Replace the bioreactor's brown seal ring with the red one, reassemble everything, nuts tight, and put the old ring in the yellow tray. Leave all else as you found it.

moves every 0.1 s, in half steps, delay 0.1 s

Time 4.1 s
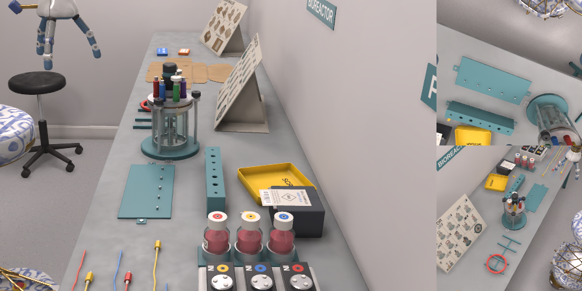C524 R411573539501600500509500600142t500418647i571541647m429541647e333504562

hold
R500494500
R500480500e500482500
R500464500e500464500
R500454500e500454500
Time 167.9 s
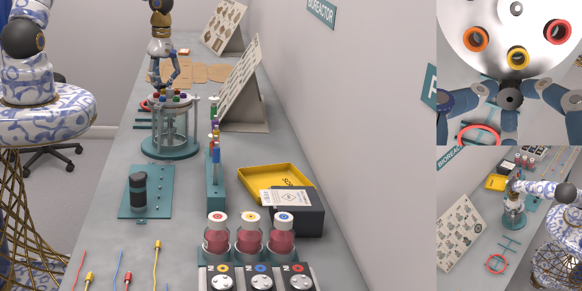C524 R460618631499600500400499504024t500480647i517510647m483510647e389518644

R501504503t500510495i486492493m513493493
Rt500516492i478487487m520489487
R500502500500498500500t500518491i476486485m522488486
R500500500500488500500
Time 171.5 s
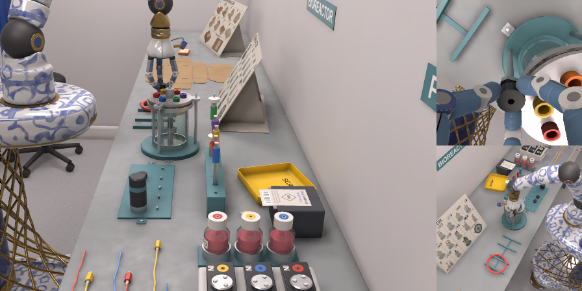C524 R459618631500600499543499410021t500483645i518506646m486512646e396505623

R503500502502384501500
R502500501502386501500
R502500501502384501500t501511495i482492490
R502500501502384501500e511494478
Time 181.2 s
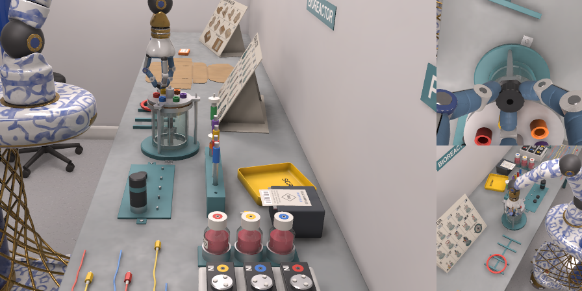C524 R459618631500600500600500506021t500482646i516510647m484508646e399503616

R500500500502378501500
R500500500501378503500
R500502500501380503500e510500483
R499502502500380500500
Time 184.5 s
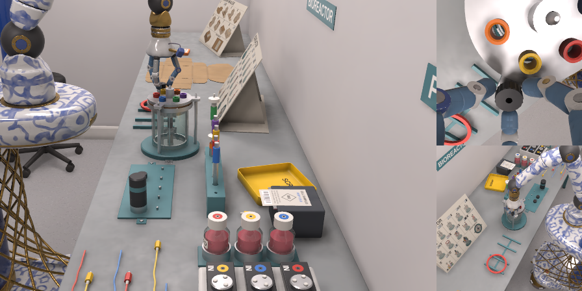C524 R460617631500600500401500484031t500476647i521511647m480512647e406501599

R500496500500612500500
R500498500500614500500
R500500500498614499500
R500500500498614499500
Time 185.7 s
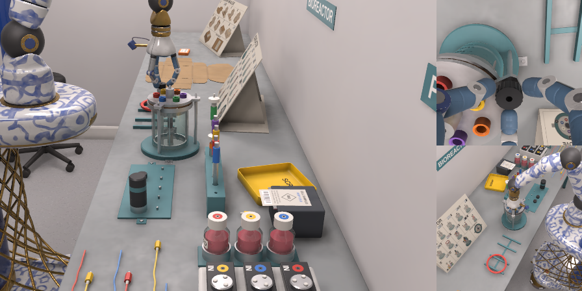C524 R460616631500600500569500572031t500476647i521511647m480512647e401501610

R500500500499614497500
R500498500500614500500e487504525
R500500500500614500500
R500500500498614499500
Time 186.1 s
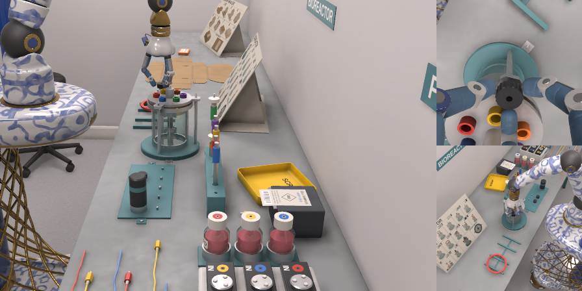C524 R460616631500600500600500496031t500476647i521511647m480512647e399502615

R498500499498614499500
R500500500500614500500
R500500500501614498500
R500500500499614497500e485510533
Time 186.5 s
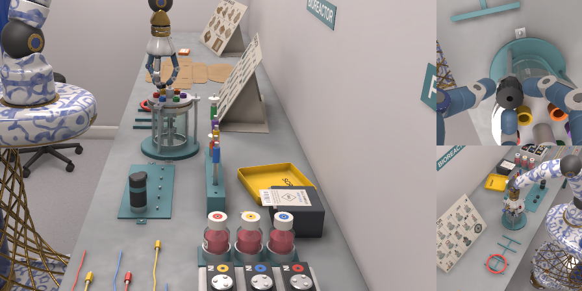C524 R460616631500600500564500423031t500476647i521511647m480512647e397503620

R498500499498614499500
R500500500498614499500
R500500500500614500500
R500500500500614500500
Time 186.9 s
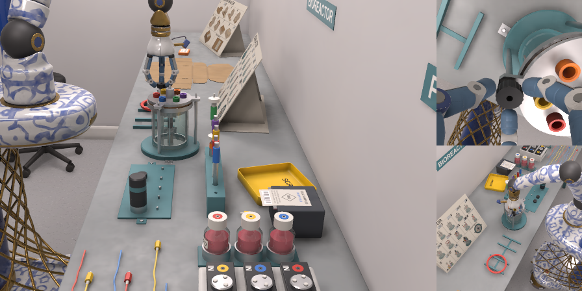C524 R460616631500600500485500401031t500476647i521511647m480512647e394506627

R500500500498614499500
R500498500498612499500e483524544
R500500500498614499500
R500500500498610499500
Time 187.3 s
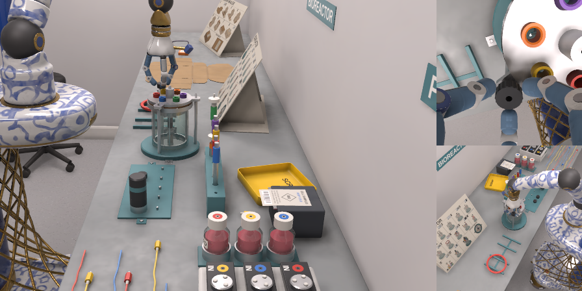C524 R459616631500600500417500445031t500476647i521511647m480512647e391511636

R500500500500594500500
R500500500501572498500e488534544
R500500500500542500500
hold
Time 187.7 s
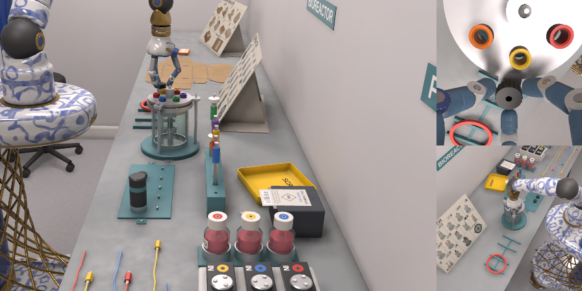C524 R460616631500600500400500504031t500476647i521511647m480512647e388517644

R501500498500502500500
hold
Rt500503500i497499500m502499500
R498502499t500505500i495498500m504498500
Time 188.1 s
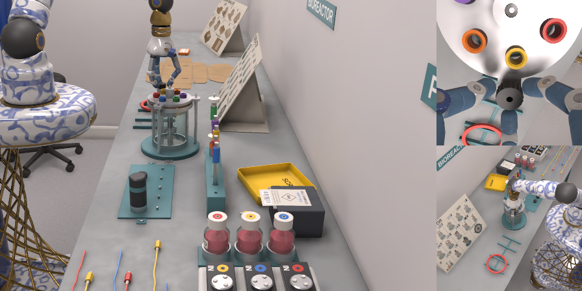C524 R460616631500600500400500507031t500476647i521511647m480512647e388517644

R498504499t500505500m504498500
R500506500t500505500i495497500m504498500
R500506500t500501499i499499499m501499499
Rt500506497i493496496m507496496
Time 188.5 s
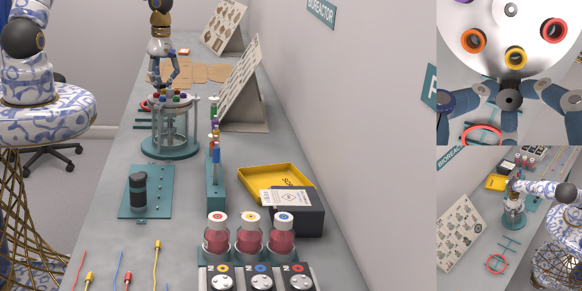C524 R460617631500600500400500507023t500481647i517510647m483510647e389517644

R500502500500494500500t500510495i487492493m513493493
R500502500500472500500t500514494i483490491m516491492
R500500500500444500500t500513494
R500500500500414500500
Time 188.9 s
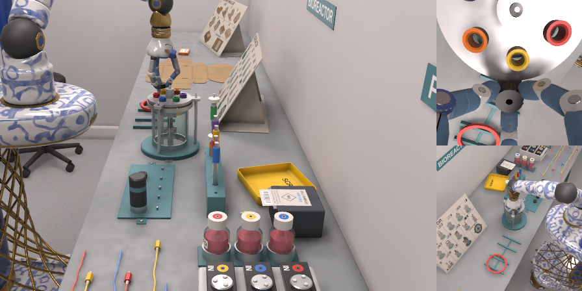C524 R460618631500600500400500493021t500482646i516509646m484509646e389516642

R500500500500390500500e512474465
R500500500501382503500
R500500500501378503500
R500500500502378501500
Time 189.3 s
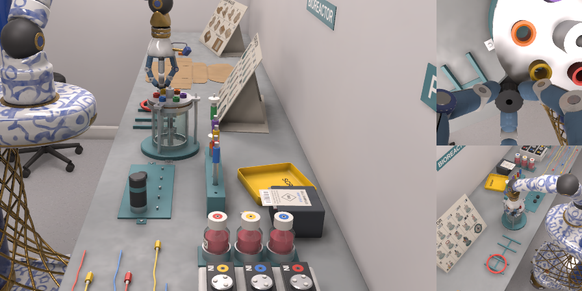C524 R460618631499600500435499424021t500482646i515509646m484509646e392510633

R498500499500378500500
R498500499500380500500
R498502499502380501500e513486466
R498502499502380501500
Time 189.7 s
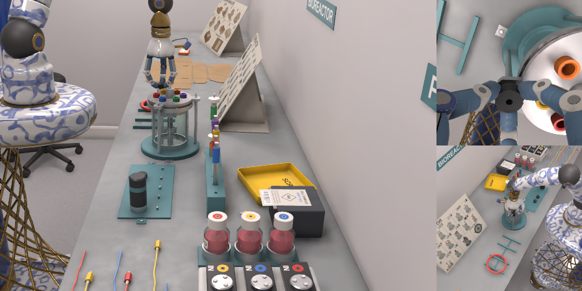C524 R460617631500600499518499402021t500482646i516509646m484509646e395505625

R498500499501378503500
R501500498499380502500
R501502498502380501500
R498500499502378501500
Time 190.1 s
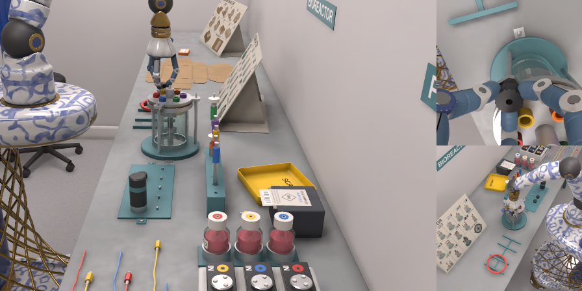C524 R460617631500600500588499452021t500482646i515509646m484509646e398503618

R499500497501378503500
R501502498499378502500e510496480
R501502498500380500500
R500500500502380501500
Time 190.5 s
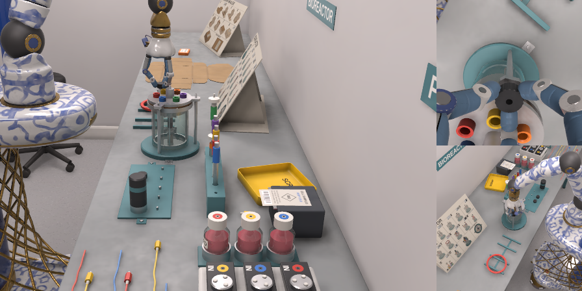C524 R460617631500600500592500539021t500482646i516509646m484509646e400502612

R501500498501380503500
R501502498499380502500
R500502500500378500500e508498484
R501500498502380501500i485490491
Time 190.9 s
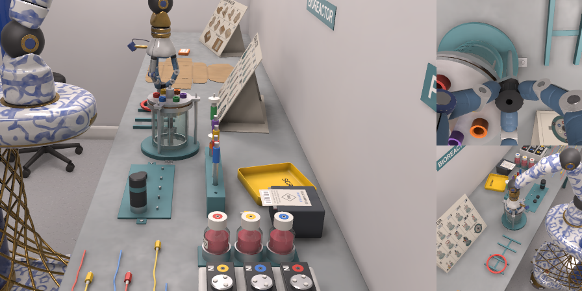C524 R460617631500600500529500596021t500482646i516509646m484509646e402501608

R501500498502378501500
R500502500500378500500
R500502500500380500500
R500500500499380502500
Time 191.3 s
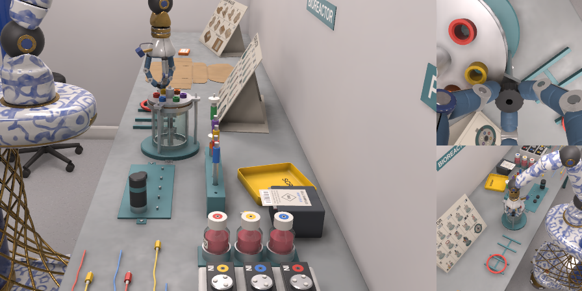C524 R460617631500600500443500582021t500482646i516509646m484509646e405501603

R500500500499378502500e507500488
R500502500502378501500
R500502500502382501500
R500500500500400500500
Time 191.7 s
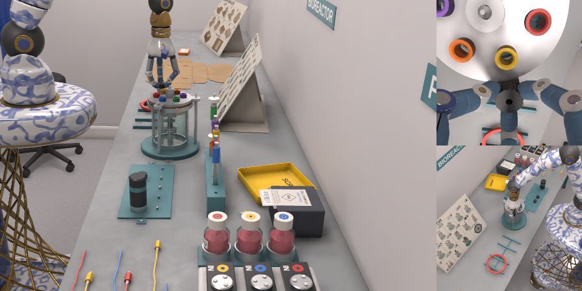C524 R460617631500600500400500508021t500482646i516509646m484509646e407501600

R500500500500426500500
R500500500500458500500
hold
hold
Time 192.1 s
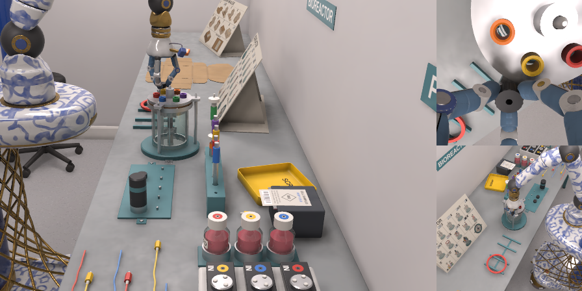C524 R460617631500600500407500463021t500482646i516509646m484509646e407501598

hold
Rt500506497i492495496m508496496
Rt500499500i499500500m501500500
Ri501500500m499500500
Rt500499500i501501500m499501500
Rt500498500i501501500m498501500
Rt500498500i502501500m498501500
Rt500498500
hold
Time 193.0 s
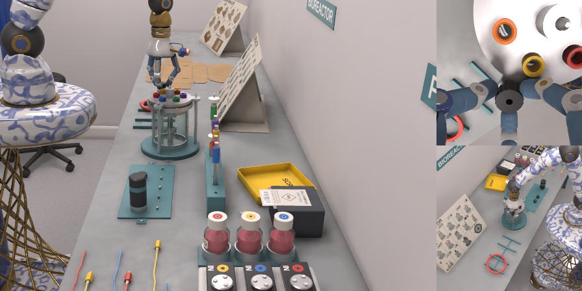C524 R460617631500600500407500463028t500478646i519511647m481511646e407501598

R500498500500512500500t500499500i501501500
R500494500500532500500i501501500m499501500
R500492500500560500500t500499500
R500494500500590500500
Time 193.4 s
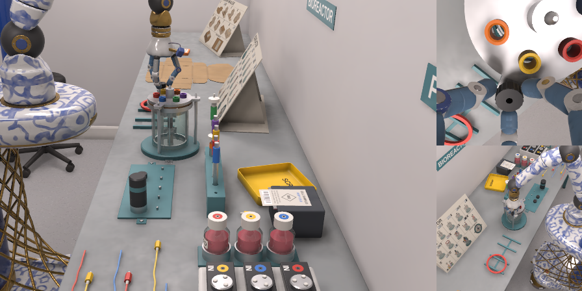C524 R460616631500600500401500486030t500477646i520512647m480512646e406501599

R500496500500608500500
R500498500500614500500e487498522
R500500500498614499500
R500500500498614499500
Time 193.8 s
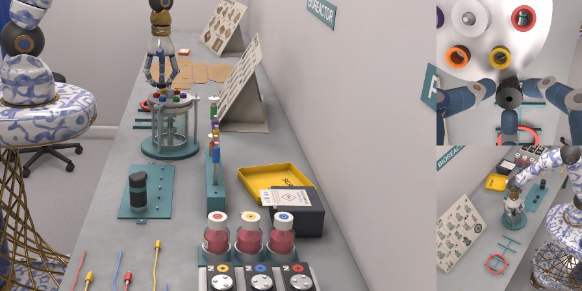C524 R460616631500600500422500562031t500476646i520512647m480512646e404501603

R500500500498614499500
R500500500500614500500
R500500500500614500500
R500500500498614499500
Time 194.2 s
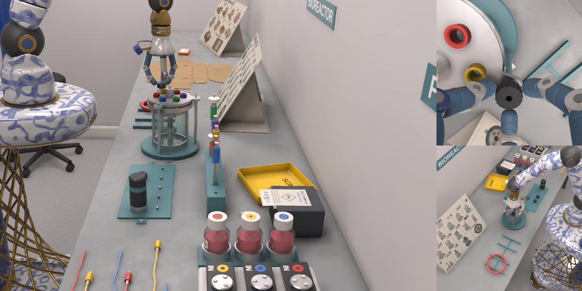C524 R460616631500600500494500600031t500476646i520512647m480512646e403501606

R500500500498614499500
R500500500501614498500
R501500498501612498500e488502523
R498498499500612500500
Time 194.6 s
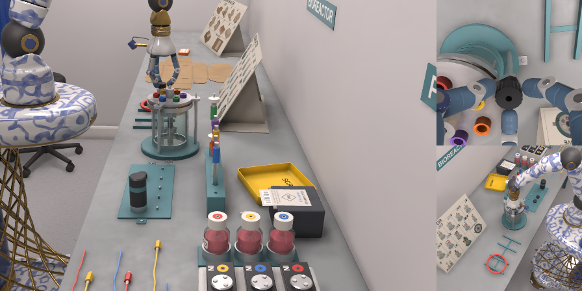C524 R460616631500600501570499571031t500476646i520512647m480512646e401501610

R499498502498614499500
R500500500498614499500
R500500500500614500500
R501500498500614500500
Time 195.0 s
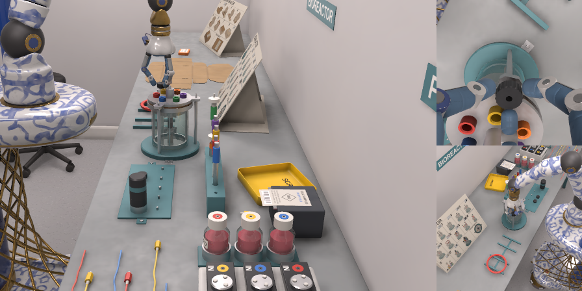C524 R460616631500600500600500495031t500476646i520512647m480512646e398502615

R501500498498614499500
R500500500498612499500
R499500502501614498500e486510531
R500500500501614498500
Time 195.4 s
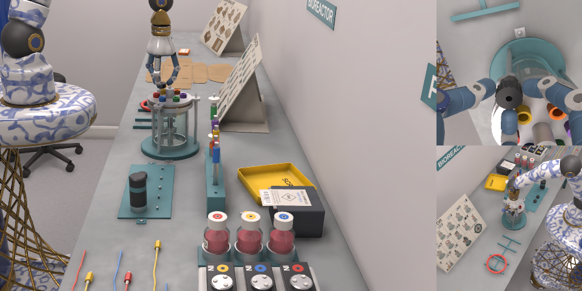C524 R460616631500600500563500423031t500476646i520512647m480512646e396504620

R500500500498614499500
R501500498498614499500
R500500500498614499500
R498500499500614500500
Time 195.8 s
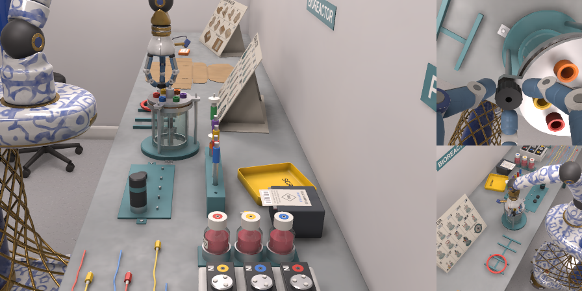C524 R460616631500600500485500401031t500476646i520512647m480512646e394506627

R500500500498614499500
R500500500498612499500e483524544
R500500500499614497500
R500500500501614498500
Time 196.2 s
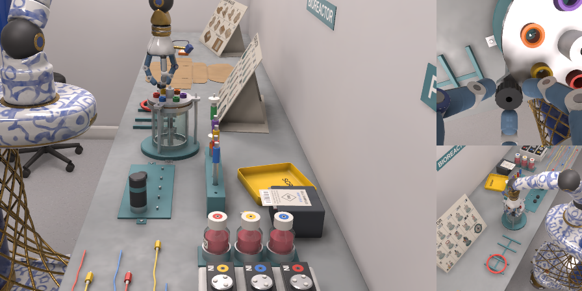C524 R460616631500600500416500445031t500476646i520512647m480512646e390511635

R500500500500604500500
R500500500500586500500e491528539
R500500500498556499500e491528534
R498500499500526500500
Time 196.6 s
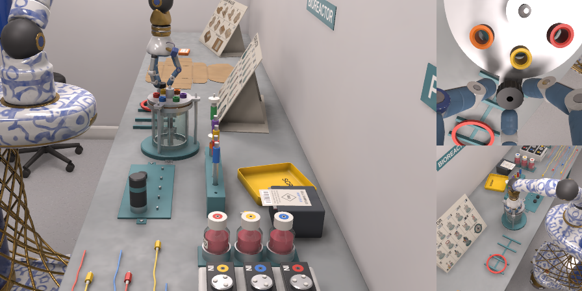C524 R460616631500600500400500505031t500476646i520512647m480512646e388516643

hold
hold
hold
R500502500t500505500i496497500m504498500e498508511
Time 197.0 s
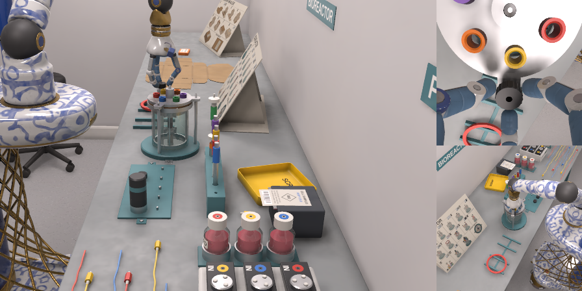C524 R460616631500600500400500508031t500476646i520512647m480512646e388517643

R500504500e500514516
R500506500i496497500m504498500e500516516
R500506500t500499500i499500500m504497500e499514513
Rt500503499i496498498m503498499
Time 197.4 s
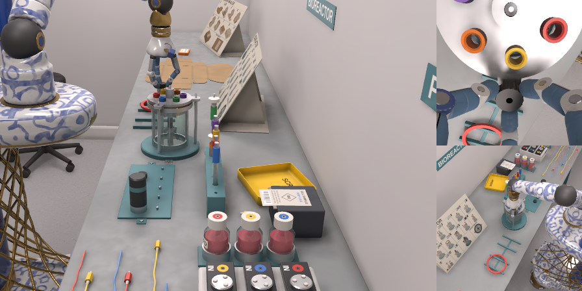C524 R460617631500600500400500508024t500480647i518510647m483510647e388520646

R500502500500496500500t500508497i490494495m509495496
R500500500500472500500t500513495i485491492m513493493
R500500500499444502500t500509496i488493494m511494494
R500500500499412502500
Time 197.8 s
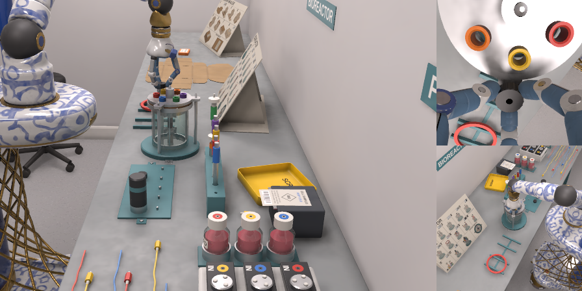C524 R460617631500600500401500487021t500481646i516509646m484509646e388518645

R500500500500390500500t500509496i488493494
R500500500502382501500t500511495i487491493m512493493
R500500500502380501500t500512495i485490492m514492492
R500500500502378501500t500512494i484490491m515492492
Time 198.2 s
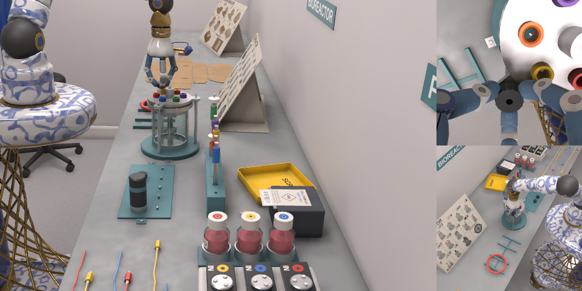C524 R460617631499600500443500418021t500482646i516510646m484509646e391511635

R500500500500378500500
R500500500500378500500
R500498500502380501500
R500500500502380501500
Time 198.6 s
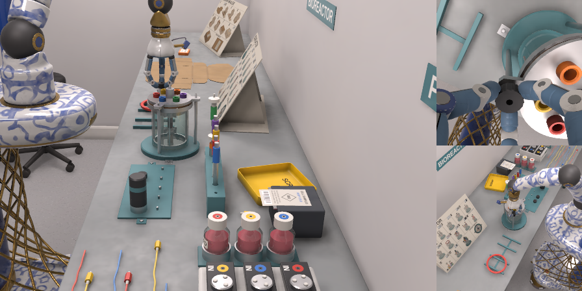C524 R460617631500600500528500404021t500482646i516510646m484509646e394506626

R500500500502378501500
R499498502499378502500
R502500501499378502500e510492476
R502500501502380501500
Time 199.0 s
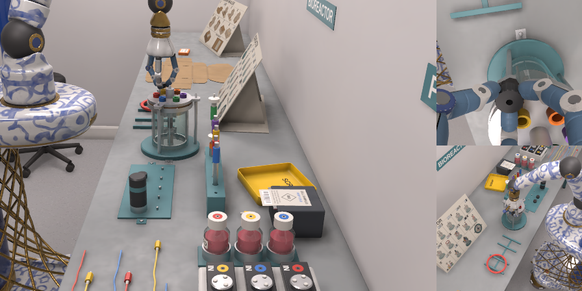C524 R460617631501600499592499462021t500482646i516509646m484509646e397503619

R499500502502380501500t500512495i486489492
R500500500501380503500
R499500502499378502500
R499500502502378501500
